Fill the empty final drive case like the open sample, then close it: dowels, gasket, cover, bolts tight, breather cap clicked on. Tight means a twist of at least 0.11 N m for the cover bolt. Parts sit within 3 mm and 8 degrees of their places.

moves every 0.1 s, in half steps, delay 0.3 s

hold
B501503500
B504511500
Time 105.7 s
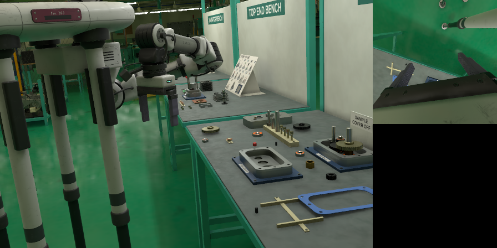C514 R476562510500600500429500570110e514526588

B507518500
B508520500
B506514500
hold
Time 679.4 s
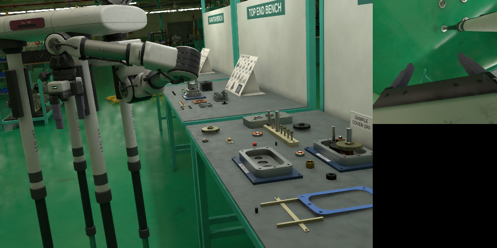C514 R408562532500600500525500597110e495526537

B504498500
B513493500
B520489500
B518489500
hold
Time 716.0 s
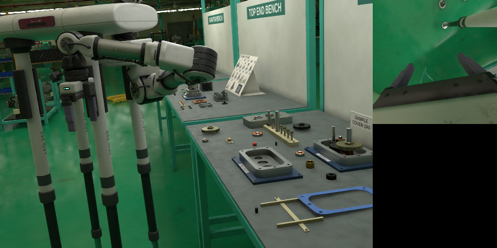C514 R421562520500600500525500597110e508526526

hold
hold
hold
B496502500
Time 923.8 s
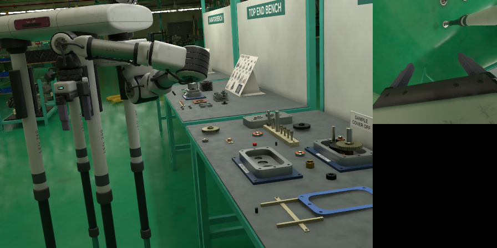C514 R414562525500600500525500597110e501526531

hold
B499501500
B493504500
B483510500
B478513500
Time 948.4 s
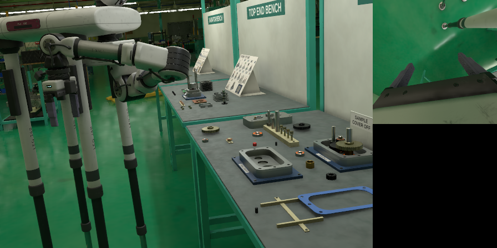C514 R401562541501600500525500597110e490526545

hold
hold
hold
hold
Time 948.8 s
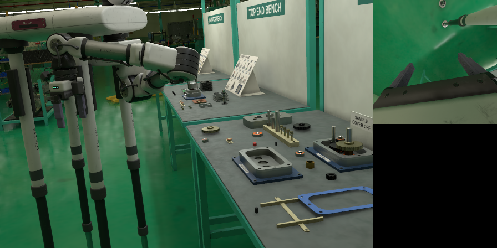C514 R407562537500600500525500597110e494526542

hold
hold
hold
B498501500
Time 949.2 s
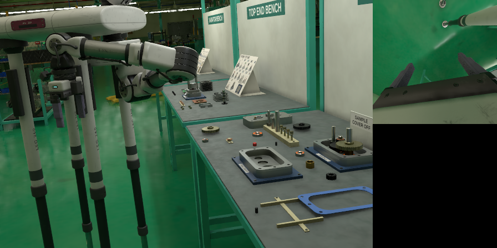C514 R406562537500600500525500597110e493526543

B489504500
B480508500
B478508500
B487505500
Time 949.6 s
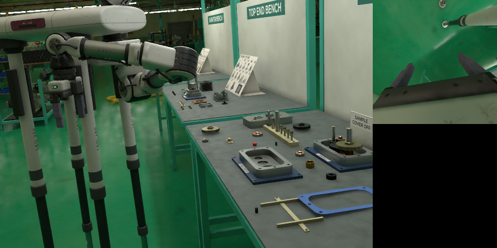C514 R406562537500600500525500597110e493526543

hold
hold
hold
hold
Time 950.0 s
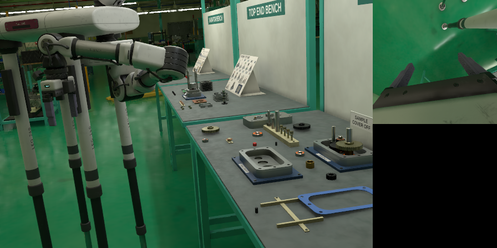C514 R399562542501600500525500597110e486526547

hold
hold
hold
hold
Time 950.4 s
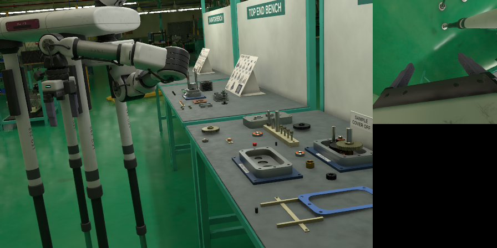C514 R399562542500600500525500597110e487526547

B503499500
B512496500
B522492500
B523491500
B514495500
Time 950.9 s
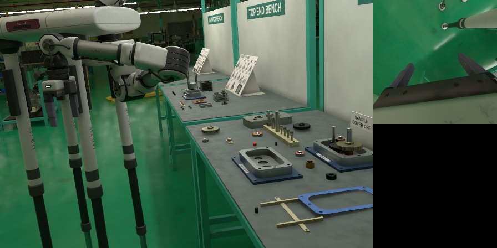C514 R401562541501600500525500597110e488526546

hold
hold
hold
hold
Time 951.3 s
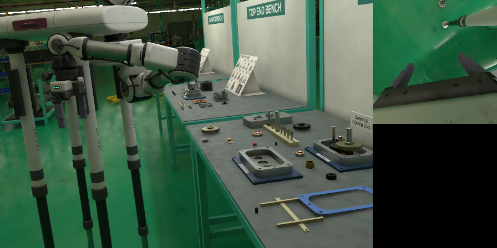C514 R407562537500600500525500597110e494526542

hold
hold
B502499500
B510495500
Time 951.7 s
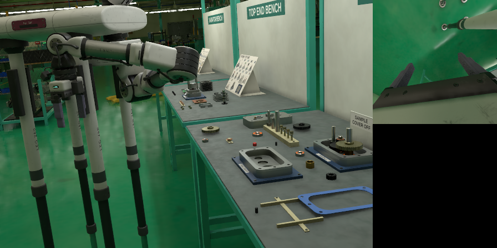C514 R407562537500600500525500597110e494526542

B519491500
B520490500
B512494500
hold
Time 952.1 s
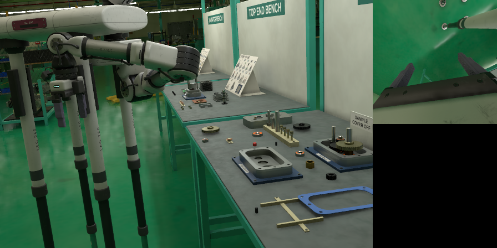C514 R410562534501600500525500597110e497526540

hold
hold
hold
hold
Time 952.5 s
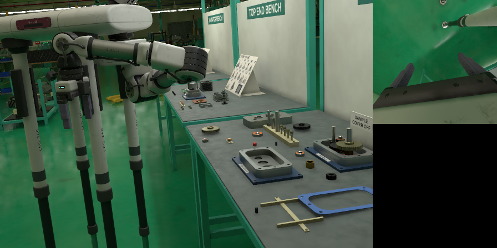C514 R413562532500600500525500597110e500526537

hold
hold
hold
B497501500
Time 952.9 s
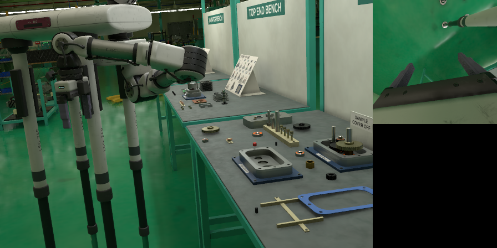C514 R412562532500600500525500597110e500526537

B488504500
B480508500
B480508500
B489504500
hold
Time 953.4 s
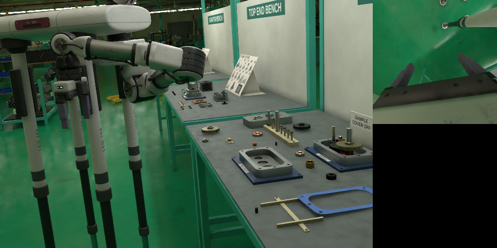C514 R409562534500600500525500597110e496526540

hold
hold
hold
hold
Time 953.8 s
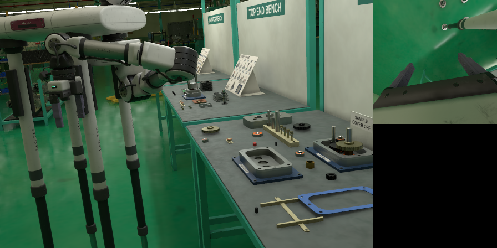C514 R406562536500600500525500597110e493526542

hold
hold
hold
B504499500
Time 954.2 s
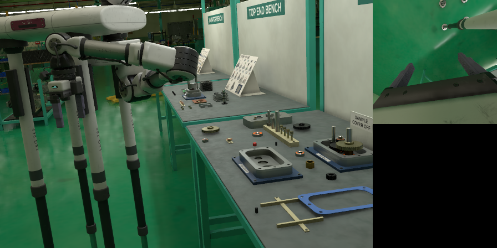C514 R406562536500600500525500597110e493526542

B513496500
B521493500
B520493500
B511496500
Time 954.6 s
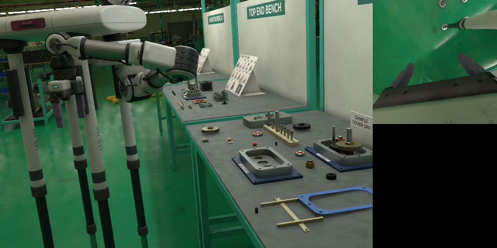C514 R407562536501600500525500597110e494526542

hold
hold
hold
hold
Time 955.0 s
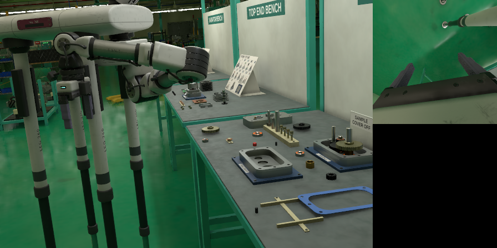C514 R414562531500600500525500597110e500526537

hold
hold
B499501500
B491504500
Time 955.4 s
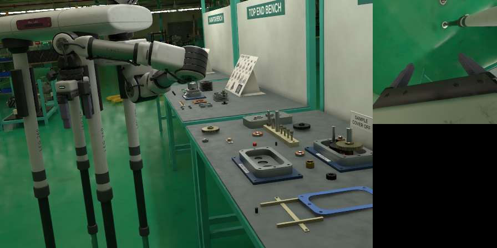C514 R413562532500600500525500597110e500526537

B481508500
B477510500
B484508500
hold
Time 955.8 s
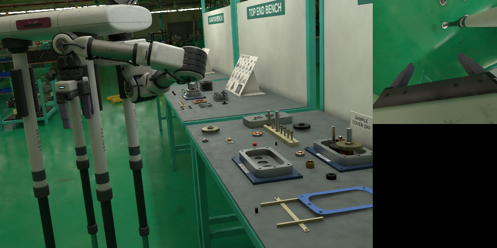C514 R410562534500600500525500597110e497526540

hold
hold
hold
hold
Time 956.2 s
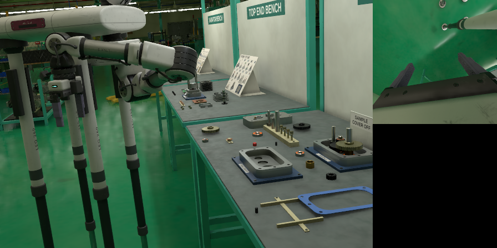C514 R406562538500600500525500597110e493526543

hold
hold
hold
B499501500
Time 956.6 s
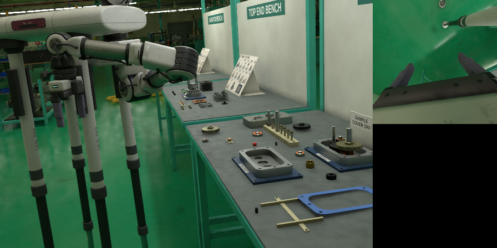C514 R406562538500600500525500597110e493526543

B492504500
B482509500
B477511500
B484508500
hold
